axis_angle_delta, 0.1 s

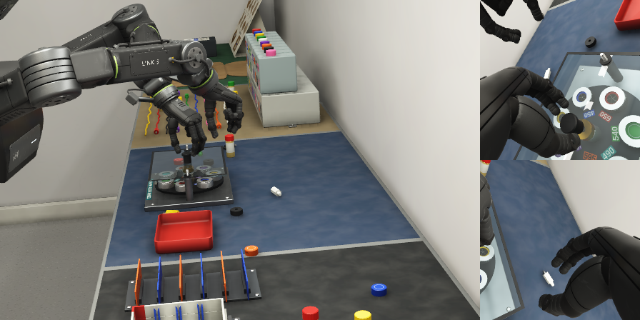R 594 -48 163, 0 0 -100, 68 73 0, 34, tips 13 16 105, 20 63 106, 6 63 106, -8 34 55, -18 33 50. L 493 31 99, 0 0 -100, -92 40 1, 32, tips 13 -17 104, 20 -62 106, 5 -61 105, -8 -34 56, -18 -33 50. Base. Camera 827 -1699 604, -12 95 -29, 99 10 -7

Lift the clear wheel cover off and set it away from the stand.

right position: 0.0 0.0 -0.1; gripper: 3.4; thumb: 0.0 0.0 0.0; index: 0.0 0.0 0.0; middle: 0.0 0.0 0.0; ring: 0.0 0.0 0.0; little: 0.0 0.0 0.0
left position: 0.0 0.0 -1.5; rotation: -0.65 -0.73 0.21 0.2; gripper: 3.2; thumb: 0.0 0.0 0.0; index: 0.0 0.0 0.0; ring: 0.0 0.0 0.0; little: 0.0 0.0 0.0
base: 0.0 0.0 0.0
